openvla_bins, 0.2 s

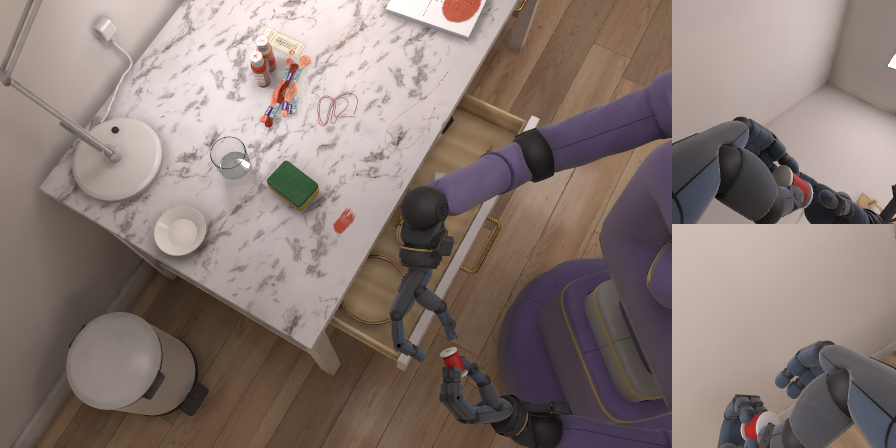R 148 179 962, 55 83 6, -84 54 6, 40, tips 17 12 106, 26 68 106, 7 68 106. L 187 225 968, -48 -87 -6, 74 -44 51, 10, tips 17 -26 105, 26 -51 106, 7 -51 106. Camera 1976, -7 -34 -94

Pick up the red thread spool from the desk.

116 106 132 131 128 130 117 128 130 128 128 126 128 128 126 128 128 128 128 128 128 128 0 128 128 128 128 128 128 128 128 128
